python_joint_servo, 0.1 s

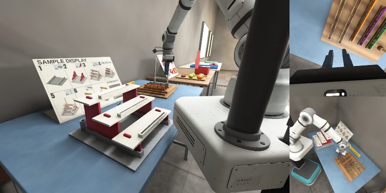R joints -13 36 96 0 48 -75, 613 124 962, -1 0 -100, 100 -4 -1, 25. Torso joints 535. Base. Camera -280 360 1100, 94 -9 -32, -9 -100 1
arm.servo_j([-0.218, 0.634, 1.670, 0.006, 0.842, -1.314])
arm.gripper.move(0.025)
torso.move(0.535)
base.move(0.000, 0.000, 0.000)

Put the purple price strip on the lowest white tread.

arm.servo_j([-0.213, 0.779, 1.480, 0.008, 0.882, -1.144])
